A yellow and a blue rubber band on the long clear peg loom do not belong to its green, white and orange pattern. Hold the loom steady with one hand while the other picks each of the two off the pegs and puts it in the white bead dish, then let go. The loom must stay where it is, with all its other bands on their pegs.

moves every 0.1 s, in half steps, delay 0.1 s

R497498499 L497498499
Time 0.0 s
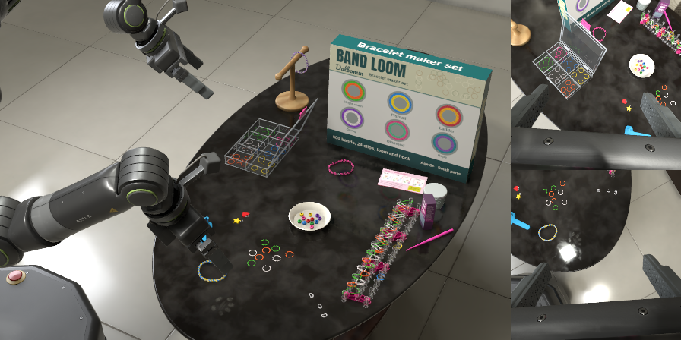C539 R472711464531591527560504420110e392696460 L466705580563577514523500403110e437602612

L498496501
L504492502501498497500
L512484507500496493500
L518476510500494488500
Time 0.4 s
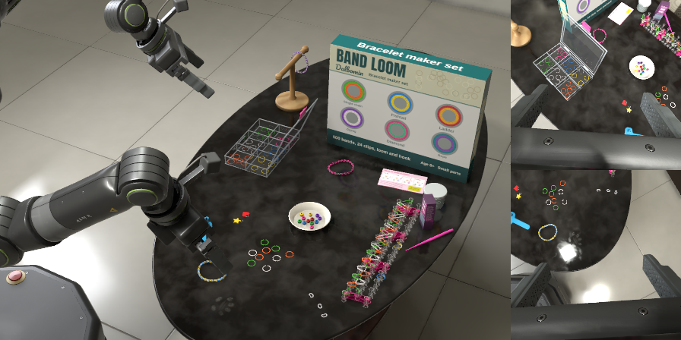C539 R472711464531591527560504420110e392696460 L467704580563576515524500403110e437602612

L523470514497490485500
L525466517498488482500
L526464519498486482500
L526464522498484482500e460554556
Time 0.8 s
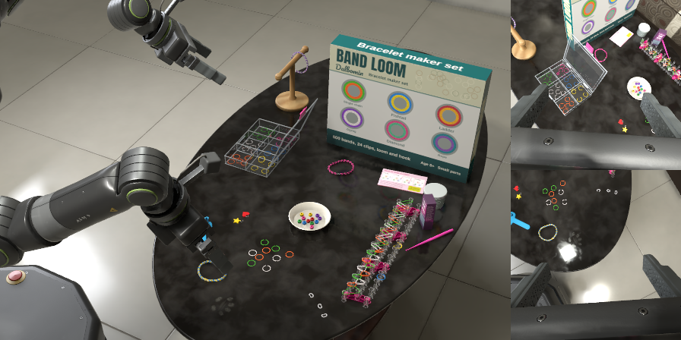C539 R472711464531591527560504420110e392696460 L473698583570568520531495405110e430607622

L523468521497482485500e459570558
L517474515495482489500e464588552
L511482510493482493500e468602542
L507490500492484498500e476612532
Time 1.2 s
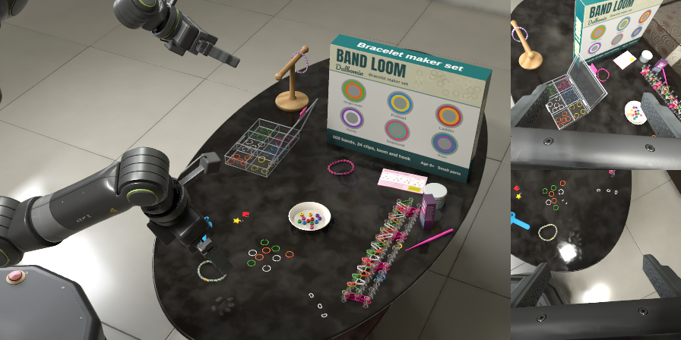C539 R472711464531591527560504420110e392696460 L478692587573563527543489410110e422622633

L503498491491488501500
L501504480489492505500
L499508469489496509500
L497510462490500511500
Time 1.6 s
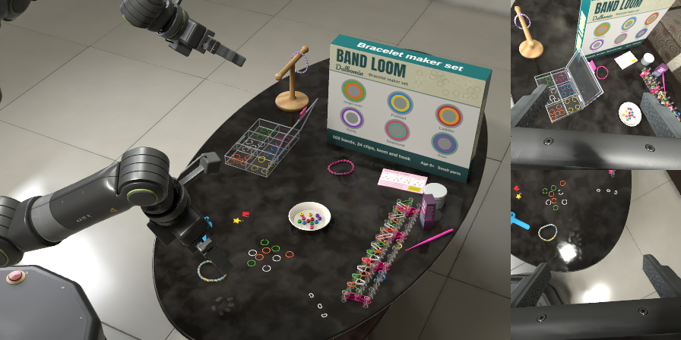C539 R472711464531591527560504420110e392696460 L479693584569567528551484415110e419645637

L496510457490502511500
L496508457489504509500
L496504460491506508500
L496502467495506508500
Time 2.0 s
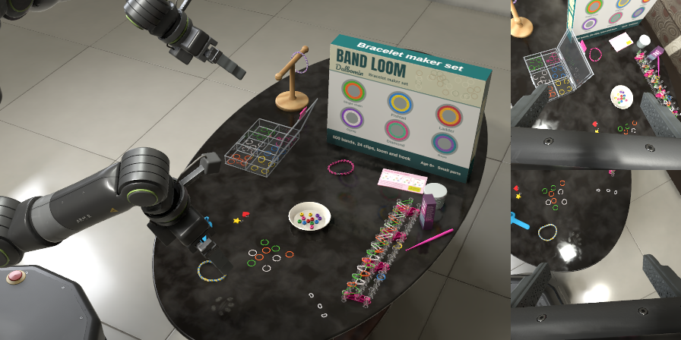C539 R472711464531591527560504420110e392696460 L479695575563575521550482416110e421667631

L497500476496504505500
L497500485
hold
hold
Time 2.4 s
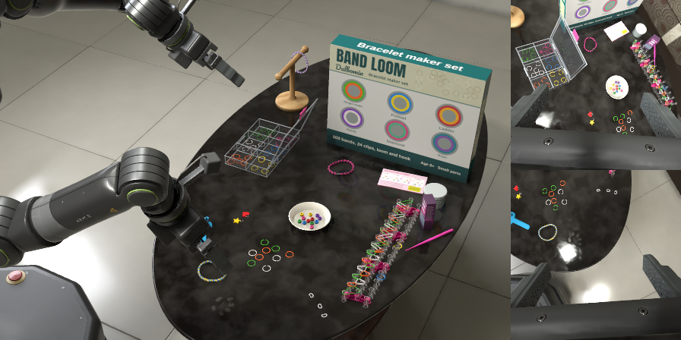C539 R472711464531591527560504420110e392696460 L479696570561577518549481415110e424675626

hold
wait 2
L496496500
hold
hold
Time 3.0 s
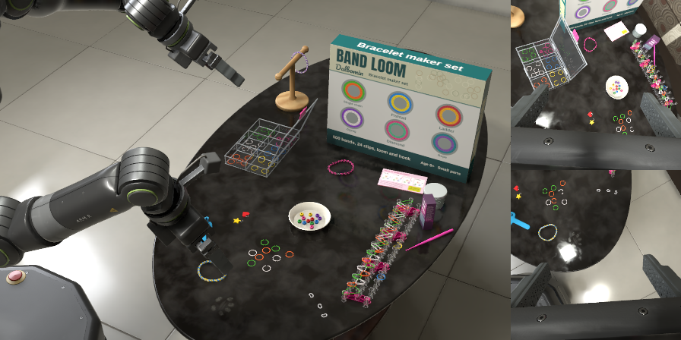C539 R472711464531591527560504420110e392696460 L478695570561577518549481415110e424675626

R501498502 L499496498498500501491
R515492512503496493500 L506494494494494502500
R530484524507492488500 L513492487487486501481
R543476534509490485500 L520490480479480501500
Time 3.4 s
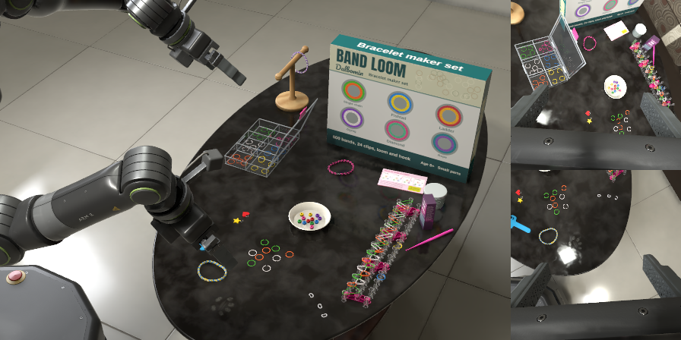C539 R475710466533590529562503421110e392695460 L479695569560578517552479417104e425674626

R552470540511490481500 L527486475477476501485
R553468545512490478500 L529484472474476500500
R552464547512490478500 L530484469473476503491
R550460549515492479500 L532482468473476503500
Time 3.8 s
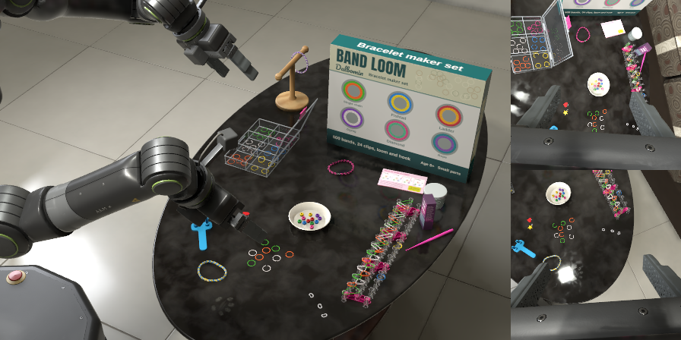C539 R487704475543581539568500426110e396690460 L486692564556582513566465433075e431678619

R549460547515492479500 L533482467472476501490
R548458545516494480500 L537482465472478501500
R547456548518496479500 L538480463473478503491
R546454546518498479500 L540480462474476505500
